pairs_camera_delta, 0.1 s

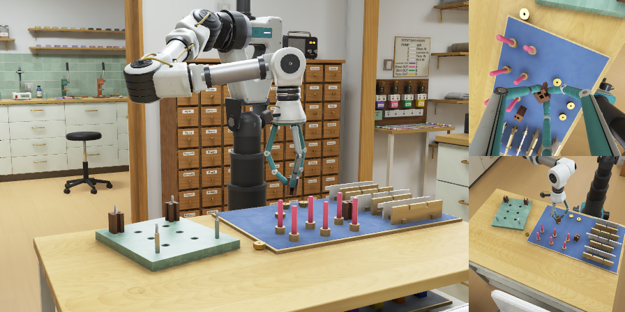R 138 64 1323, 3 99 15, -29 -14 95, 16, tips 0 -18 199, 7 4 197, -15 8 199. Base. Camera 1145, 0 -99 -16

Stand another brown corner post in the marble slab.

position x=-56 y=-2 z=-54 rotation rx=-0.7 ry=+25.8 rz=+3.6 grip=-15 thumb thumb_x=+0 thumb_y=+10 thumb_z=-3 index index_x=-3 index_y=-2 index_z=-2 middle middle_x=+10 middle_y=-12 middle_z=-5 | base forward=+0 left=+0 turn_left=+0.0
